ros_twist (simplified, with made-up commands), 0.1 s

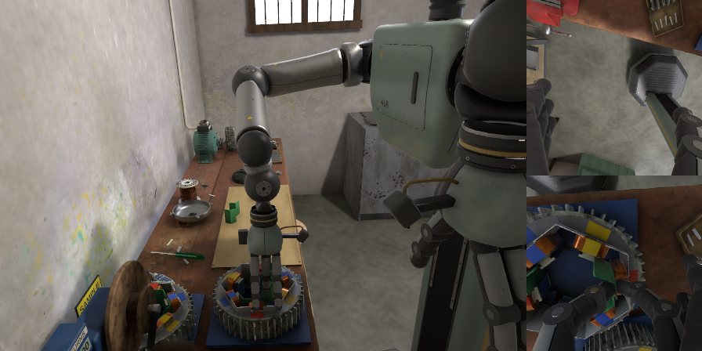R 441 56 124, 2 16 -99, 16 97 16, 0, tips 0 -6 143, 23 78 145, 0 6 146, -23 78 145. L 302 451 399, 0 0 -100, 0 -100 0, 126, tips 0 76 145, 23 -74 147, 0 -74 147, -23 -74 147. Base. Camera 529 684 649, -13 -92 -38, -99 16 -4

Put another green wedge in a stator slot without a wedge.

right_twist: {linear: {x: 0.000, y: 0.000, z: 0.000}, angular: {x: 0.00, y: 0.00, z: 0.00}}
right_gripper: {position: 0.000}
right_thumb: {thumb_x: 0.000, thumb_y: 0.000, thumb_z: 0.000}
right_index: {index_x: 0.000, index_y: 0.000, index_z: 0.000}
right_middle: {middle_x: 0.000, middle_y: 0.000, middle_z: 0.000}
right_ring: {ring_x: 0.000, ring_y: 0.000, ring_z: 0.000}
left_twist: {linear: {x: 0.000, y: 0.000, z: 0.000}, angular: {x: 0.00, y: 0.00, z: 0.00}}
left_gripper: {position: 0.126}
left_thumb: {thumb_x: 0.000, thumb_y: 0.000, thumb_z: 0.000}
left_index: {index_x: 0.000, index_y: 0.000, index_z: 0.000}
left_middle: {middle_x: 0.000, middle_y: 0.000, middle_z: 0.000}
left_ring: {ring_x: 0.000, ring_y: 0.000, ring_z: 0.000}
cmd_vel: {linear: {x: 0.000, y: 0.000}, angular: {z: 0.00}}
